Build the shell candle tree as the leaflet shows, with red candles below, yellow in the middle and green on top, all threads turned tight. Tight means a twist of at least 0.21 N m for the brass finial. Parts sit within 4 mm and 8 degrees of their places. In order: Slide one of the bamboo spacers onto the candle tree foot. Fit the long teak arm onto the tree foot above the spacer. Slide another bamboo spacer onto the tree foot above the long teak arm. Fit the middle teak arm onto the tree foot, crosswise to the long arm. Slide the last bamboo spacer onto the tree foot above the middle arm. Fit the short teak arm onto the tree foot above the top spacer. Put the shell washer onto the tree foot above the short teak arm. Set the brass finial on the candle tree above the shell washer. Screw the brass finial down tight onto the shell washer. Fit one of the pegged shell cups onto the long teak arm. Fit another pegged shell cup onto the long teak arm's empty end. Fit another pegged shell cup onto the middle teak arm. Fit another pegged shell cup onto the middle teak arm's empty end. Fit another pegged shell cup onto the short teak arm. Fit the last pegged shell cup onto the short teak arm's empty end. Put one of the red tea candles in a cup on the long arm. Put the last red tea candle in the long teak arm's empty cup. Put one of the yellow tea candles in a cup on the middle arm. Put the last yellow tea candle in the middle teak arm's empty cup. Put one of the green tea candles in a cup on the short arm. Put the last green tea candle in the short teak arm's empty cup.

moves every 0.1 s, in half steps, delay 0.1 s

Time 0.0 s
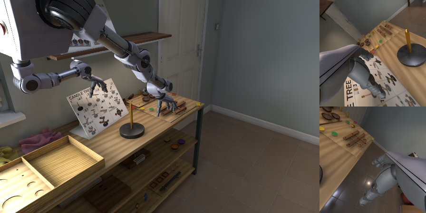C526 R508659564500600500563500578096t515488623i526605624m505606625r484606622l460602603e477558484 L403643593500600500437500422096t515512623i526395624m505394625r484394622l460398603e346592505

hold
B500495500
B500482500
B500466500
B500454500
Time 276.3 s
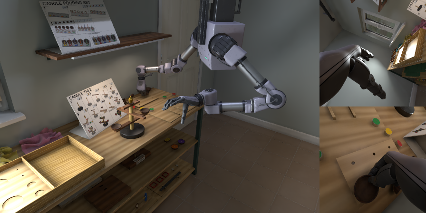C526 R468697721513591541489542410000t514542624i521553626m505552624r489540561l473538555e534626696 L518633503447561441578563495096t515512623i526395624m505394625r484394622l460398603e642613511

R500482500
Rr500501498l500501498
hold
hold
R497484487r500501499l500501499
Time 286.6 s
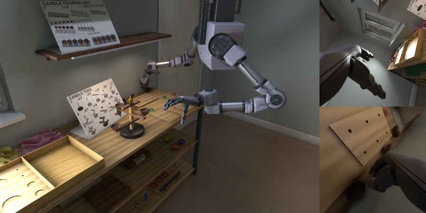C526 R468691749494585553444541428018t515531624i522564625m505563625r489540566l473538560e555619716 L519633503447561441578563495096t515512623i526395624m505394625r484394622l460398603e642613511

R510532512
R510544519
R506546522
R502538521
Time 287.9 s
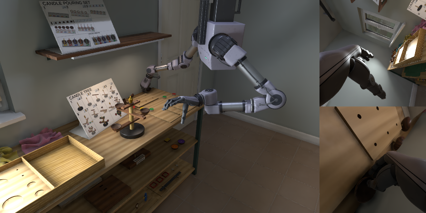C526 R470703755494585553444541428012t515533624i522561625m505559625r489540566l473538560e549622711 L518633503447561441578563495096t515512623i526395624m505394625r484394622l460398603e642613511

Rt500503500i500495500m500495500
Rt500503500i500495500m500495500
Rt500503501i499494500m500494500
Rt500504501
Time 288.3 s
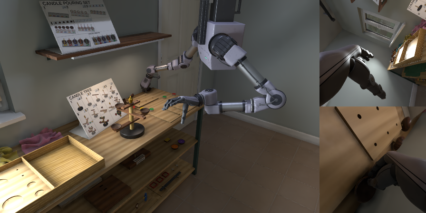C526 R470703755494585553444541428003t515536624i521555626m505554626r489540566l473538560e549622711 L518633503447561441578563495096t515512623i526395624m505394625r484394622l460398603e642613511

Rt500503500i500496500
Rt501512495i500494497m500495496r500500499l500500499
Rt503524489i499488494m500490493r500500497l500500497
Rt504532484i499484492m500486491
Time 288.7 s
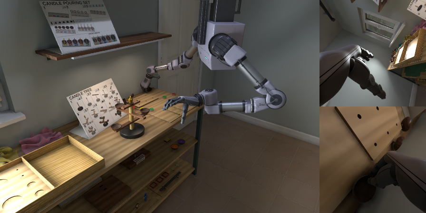C526 R470703755494585553444541428000t515538624i521552626m505551625r489540566l473538559e549622711 L518633503447561441578563495096t515512623i526395624m505394625r484394622l460398603e642613511

R500494500t504530485i499484492r500500497
R500484500i499483492m500486492r500500497l500500498
R500476500l500500498
R500470502r500500497l500500498
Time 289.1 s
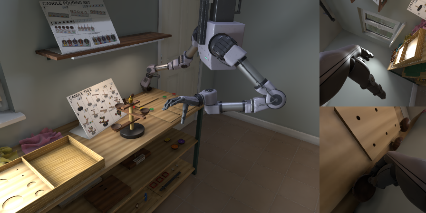C526 R470701755494585553444541428000t515540624i521552625m505550624r489540562l473538556e550622712 L518633503447561441578563495096t515512623i526395624m505394625r484394622l460398603e642613511

R498476500r500500497l500500498
R500488500
Rr500501497l500501498
hold
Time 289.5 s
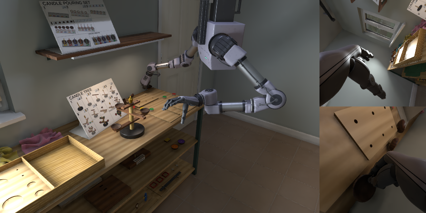C526 R470697755494585553444541428000t515540624i521552625m505550624r489540558l473538554e552620715 L518633503447561441578563495096t515512623i526395624m505394625r484394622l460398603e642613511

hold
Rr500501499l500501499
R498496500
R497480493500502500500
R497460485500504500500m500487493r500501499l500501499
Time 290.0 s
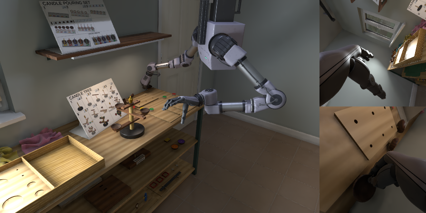C526 R470697755494585553444541428000t515540624i521552625m505550624r488542556l472539552e552620715 L519633503447561441578563495096t515512623i526395624m505394625r484394622l460398603e642613511

R491446463498506500500
R484440439496510497500
R480448420495510497500
R479460414495510497500
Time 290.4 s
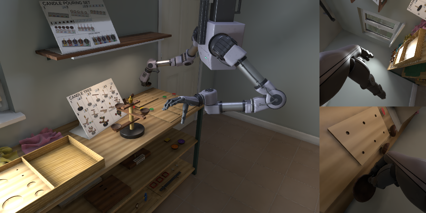C526 R468686747497585552441541430000t515540624i521552625m505550625r488543555l472540551e557618718 L519633503447561441578562495096t515512623i526395624m505394625r484394622l460398603e642613511

R484474429496508499500
R488484450498504500500
R493492474498502500500
hold
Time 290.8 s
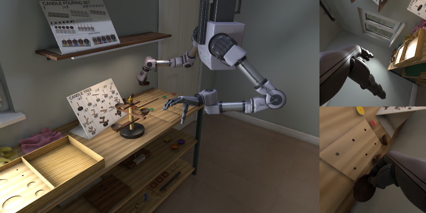C526 R464680732501587550438540433000t515540624i521552625m505550625r488543555l472540551e556622714 L518633503447561441578563495096t515512623i526395624m505394625r484394622l460398603e642613511

hold
hold
B500501500
B500506500
B499514500
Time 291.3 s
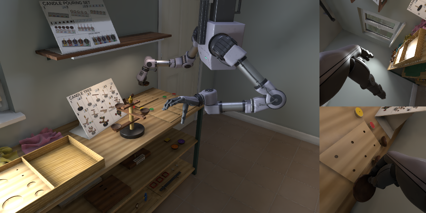C526 R464679731501587550437539433000t515540624i521552625m505550625r488543555l472540551e556622713 L518633503447561441578563495096t515512623i526395624m505394625r484394622l460398603e642613511

B497524500
B496534500
B495544500
B495551500
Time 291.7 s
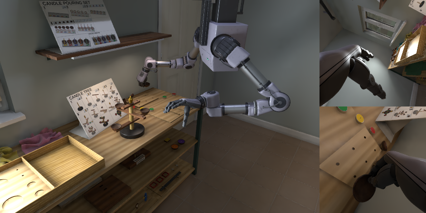C526 R466679722501587550437539433000t515540624i521552625m505550625r488543555l472540551e558622704 L521633494447561441578563495096t515512623i526395624m505394625r484394622l460398603e644613502

B494557500
B493563500
B493566500
B493568500
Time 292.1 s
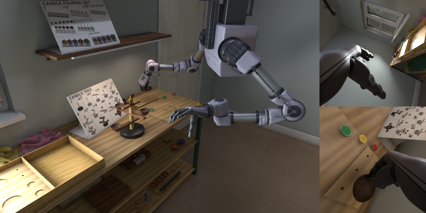C526 R471679698501587549437539433000t515540624i521552625m505550625r488543555l472540551e563622681 L526633470447561441578563495096t515512623i526395624m505394625r484394622l460398603e649613478

B493568500
B492566500
B493564500
B493560500
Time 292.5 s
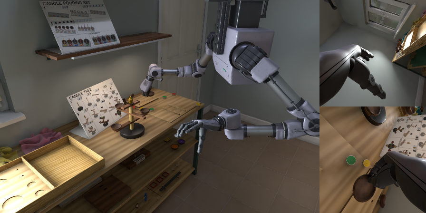C526 R477679669501587550437539433000t515540624i521552625m505550625r488543555l472540551e569622652 L532633441447561441578563495096t515512623i526395624m505394625r484394622l460398603e655613449

B494555500
B495548501
B496539501
B497530500
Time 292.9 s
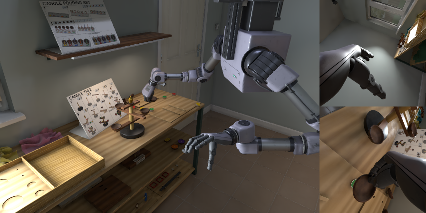C526 R482679645501587550437539433000t515540624i521552625m505550625r488543555l472540551e574622628 L537633417447561441578562495096t515512623i526395624m505394625r484394622l460398603e660613426

B498519499
B499509500
hold
hold
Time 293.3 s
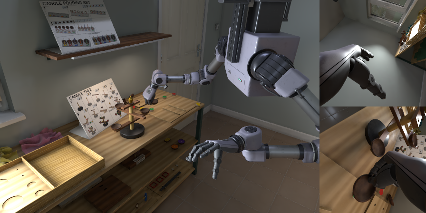C526 R484679636501587550437539433000t515540624i521552625m505550625r488543555l472540551e576622619 L539633408447561441578562495096t515512623i526395624m505394625r484394622l460398603e662613416

hold
hold
hold
R500500500
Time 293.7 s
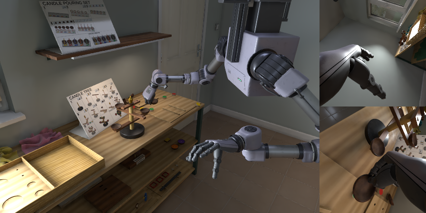C526 R484679637501587550437539433000t515540624i521552625m505550625r488543555l472540551e576622619 L539633408447561441578562495096t515512623i526395624m505394625r484394622l460398603e662613417

hold
hold
R510494482
R520486461500502500500
R527478438498506500500
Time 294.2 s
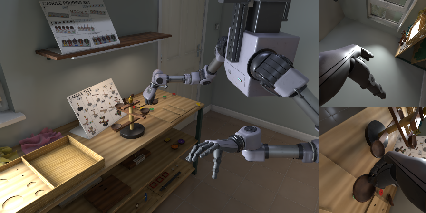C526 R485678634501587550437539433000t515540624i521552625m505550625r488543555l472540551e577622619 L539633408447561441578563495096t515512623i526395624m505394625r484394622l460398603e662613417

R529472420496510499500
R523468409495510497500
R516468405495512497500i499482491
R504466403494512499500
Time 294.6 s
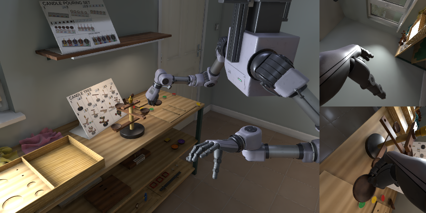C526 R491672617505588547433538436000t515540624i521552625m505550625r488543555l472540551e583625617 L539633408448561441578562495096t515512623i526395624m505394625r484394622l460398603e662613417

R495466401494514499500
R484466403493514496500
R476466403495512497500
R465470407494512499500
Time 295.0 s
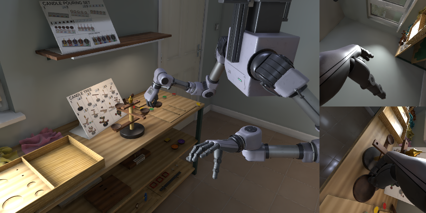C526 R490665596510590542427536441000t515540624i521552625m505550625r488543555l472540551e578636599 L539633408448561441578563495096t515512623i526395624m505394625r484394622l460398603e662613417

R456472409494512499500
R447476415497512497500
R439482420496512499500
R434492427496510499500
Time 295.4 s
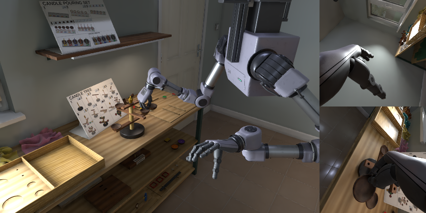C526 R480660577515592537423534447000t515540624i521552625m505550625r488543555l472540551e564641572 L539633408447561441578563495096t515512623i526395624m505394625r484394622l460398603e662613417

R437500442496508499500
R455510464
R474516480
R490514492
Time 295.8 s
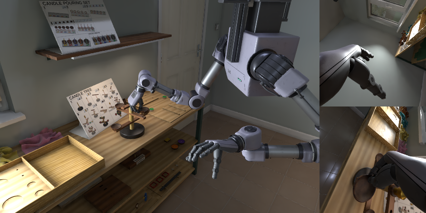C526 R469660566517592534420534450000t515540624i521552625m505550625r488543555l472540551e552636557 L539633408447561441578563495096t515512623i526395624m505394625r484394622l460398603e662613417

hold
hold
hold
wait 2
R500500502t503529486m500488494
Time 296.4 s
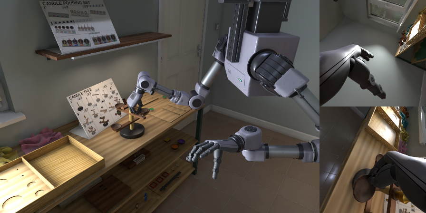C526 R468662565517592535420533450000t515540624i521552625m505550625r488543555l472540551e552636556 L539633408447561441578563495096t515512623i526395624m505394625r484394622l460398603e662613417

hold
R500500502
hold
hold
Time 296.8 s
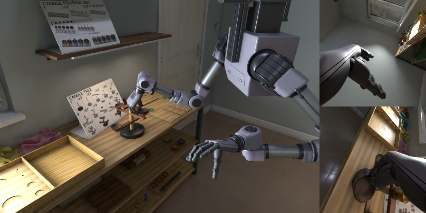C526 R468662565517592535420533450000t514540624i521552625m505551625r488543555l472540551e552636557 L539633408447561441578563495096t515512623i526395624m505394625r484394622l460398603e662613417

R502508500503502505500
R502516498507502508500
R503520497505500505500
R500518498
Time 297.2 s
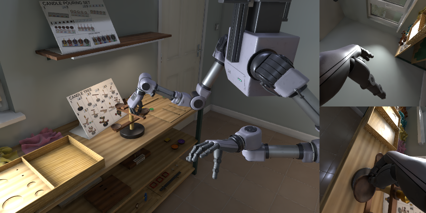C526 R468664565514592537419532451000t514540624i521552625m505550625r488543555l472540551e554637556 L539633408447561441578562495096t515512623i526395624m505394625r484394622l460398603e662613417

R500516502502500502500
R502514502
R502510500t505529486m500487492
hold
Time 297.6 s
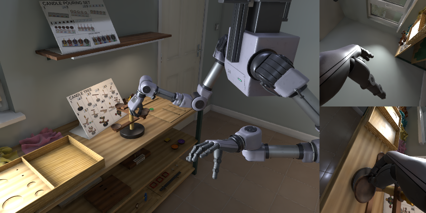C526 R468667565513592538418531451000t514540624i521552625m505551626r488543555l472540551e556638555 L539633408447561441578562495096t515512623i526395624m505394625r484394622l460398603e662613417

R500500500
hold
Rt503522490i499487494m500490494
Rt501508497i500495498m500496498
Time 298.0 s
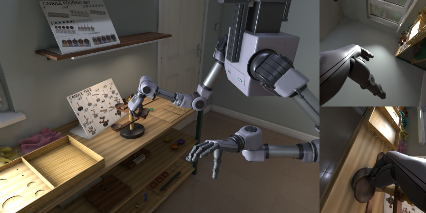C526 R468667565513592538418531451000t514540624i521552625m505551625r488543555l472540551e556638555 L539633408447561441578563495096t515512623i526395624m505394625r484394622l460398603e662613417

Rt500499500i500501500m500501500
hold
Ri500501500m500501500
Rt500500499m500501500
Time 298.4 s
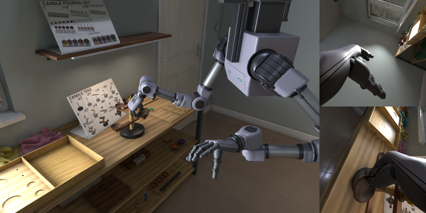C526 R468667565513592538418531451000t514538624i521554625m505552626r488543555l472540551e556638555 L539633408447561441578563495096t515512623i526395624m505394625r484394622l460398603e662613417

Rt500498500i500503500m500503500
Rt500493500i501507500m500509500r500499503l500499502
Rt500491501i501508500m500510500r500499505l501498505
Rt501495500m500507500r500500506l501498506
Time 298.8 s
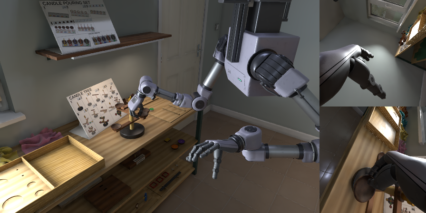C526 R468667565513592538418531451009t514534624i521558625m505558626r488542557l472539552e556638555 L539633408447561441578563495096t515512623i526395624m505394625r484394622l460398603e662613417

Rt501499500r500499506l500499505
Rr500499505l500500504
Rr500498504
hold
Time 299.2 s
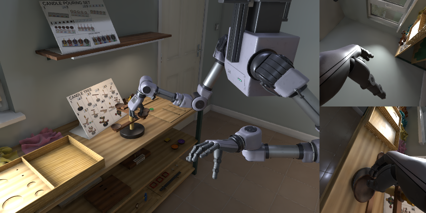C526 R468667565513592538418531451017t515531624i522562625m505563626r489541564l473538559e556638555 L539633408447561441578563495096t515512623i526395624m505394625r484394622l460398603e662613417

hold
R499484494t500496500i500504500m500504500r500500501
R497468487
R494452482500502502500
R499442484499504506500
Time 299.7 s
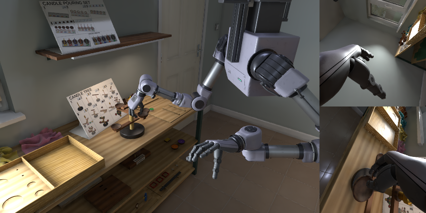C526 R468664564513592538418531451022t515528624i522565625m505566626r489540566l473538559e555637554 L539633408447561441578563495096t515512623i526395624m505394625r484394622l460398603e662613417

R518430494497510514500
R537426508494514519500
R552434523496516520500
R555446532498516520500
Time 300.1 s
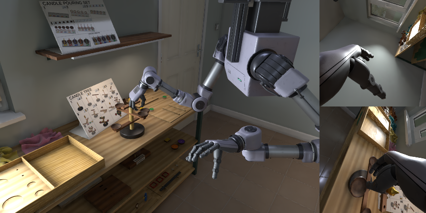C526 R471649563506594535413522456024t515527624i522566625m505567626r489540566l473538559e556638551 L539633408447561441578563495096t515512623i526395624m505394625r484394622l460398603e662613417

R545464530497512514500
R532478523498508508500
R516488512
hold
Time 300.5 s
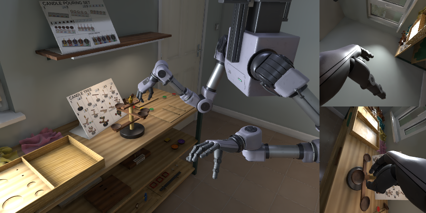C526 R480641568498594533407511464024t515527624i522566625m505567626r489540566l473538559e564641554 L539633408447561441578562495096t515512623i526395624m505394625r484394622l460398603e662613417

hold
hold
B500499500
B504494496
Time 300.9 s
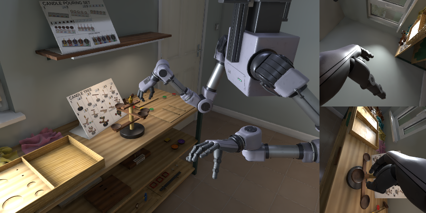C526 R481640569498594533407511465024t515527624i522566625m505567626r489540566l473538559e564641554 L539633408447561441578563495096t515512623i526395624m505394625r484394622l460398603e662613417

B512485489
B520475480
B527465473
B532457467
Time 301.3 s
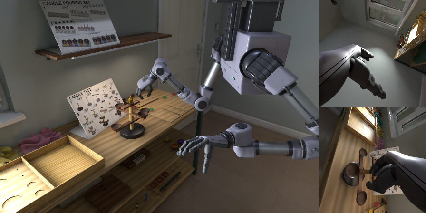C526 R477640580500594533406511468024t515527624i522566625m505567626r489540566l473538559e561641561 L528633418445561443578563492096t515512623i526395624m505394625r484394622l460398603e654613420

R499500504 B536452464
B537450462
B537449462
B535452464
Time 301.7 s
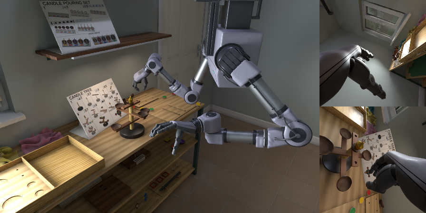C526 R468640614503594533403511479024t515527624i522566625m505567626r489540566l473538559e550641584 L502633447439561449576563484096t515512623i526395624m505394625r484394622l460398603e628613434

B533456466
B528463471
B521472479
B514482486
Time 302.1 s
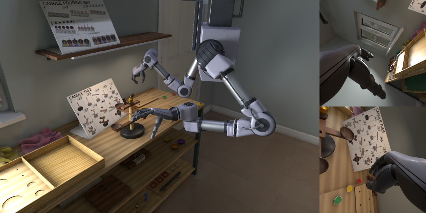C526 R464640644506594532401511488024t515527624i522566625m505567626r489540566l473538559e542641608 L481633474435561455574563477096t515512623i526395624m505394625r484394622l460398603e605613451

hold
hold
hold
hold
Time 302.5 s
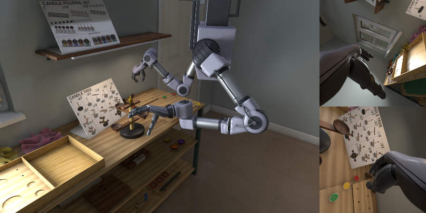C526 R464641648507594532401511490024t515527624i522566625m505567626r489540566l473538559e541641613 L478633478434561456574562475096t515512623i526395624m505394625r484394622l460398603e599613455

hold
hold
hold
hold
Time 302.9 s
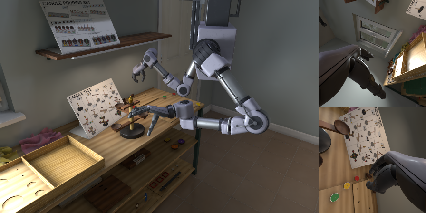C526 R464640648507594532401511490024t515527624i522566625m505567626r489540566l473538559e541641613 L478633478434561456574562475096t515512623i526395624m505394625r484394622l460398603e599613455

hold
R503508520
R504518542
R502530566
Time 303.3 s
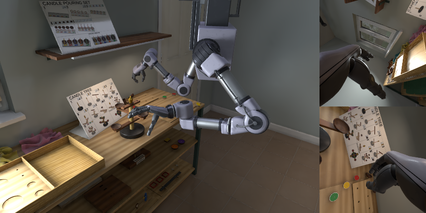C526 R464642651507594532401511490024t515527624i522566625m505567626r489540566l473538559e542641615 L478633478434561457574563475096t515512623i526395624m505394625r484394622l460398603e599613455

R492542579
R480552583
R470556580
R458562572
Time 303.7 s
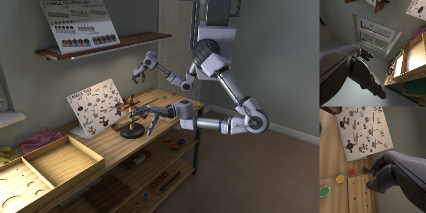C526 R462651668508594532401512490024t515527624i522566625m505567626r489540566l473538559e549640636 L478633479434561457574563475096t515512623i526395624m505394625r484394622l460398603e599613454

R445562563
R434562548
R426564538
R421564524
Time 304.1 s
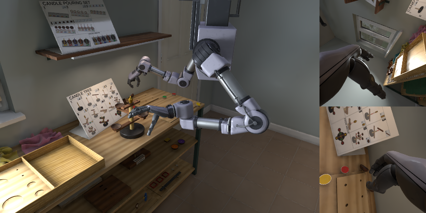C526 R450665680508595532401512490024t515527624i522566625m505567626r489540566l473538559e544636643 L478633479434561457574563475096t515512623i526395624m505394625r484394622l460398603e599613455

R421562516
R422562508
R434556504
R454548500
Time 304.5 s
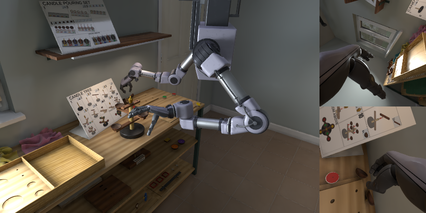C526 R434678684508595531401512490024t515527624i522566625m505567626r489540566l473538559e528631640 L478633479434561456574563475096t515512623i526395624m505394625r484394622l460398603e599613455

R476534501
R490518499
R496506498
hold
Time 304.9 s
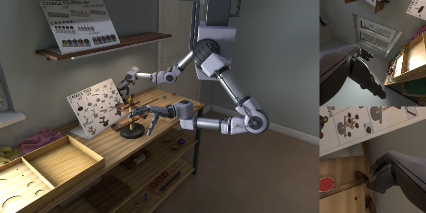C526 R429684684507594532401511490024t515527624i522566625m505567626r489540566l473538559e521626638 L478633479434561456574563475096t515512623i526395624m505394625r484394622l460398603e599613455

R500500500
R500502500
R502518500
R504534498500500502500
R506548502
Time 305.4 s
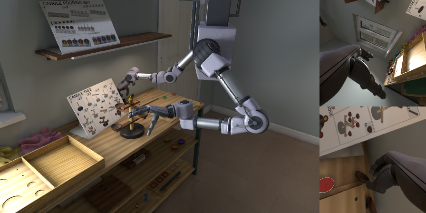C526 R429685684507594532401511490024t515527624i522566625m505567626r489540566l473538559e521626638 L478633479434561457574563475096t515512623i526395624m505394625r484394622l460398603e599613455

R506552506
R503544510502500502500
R502532508
R502516504
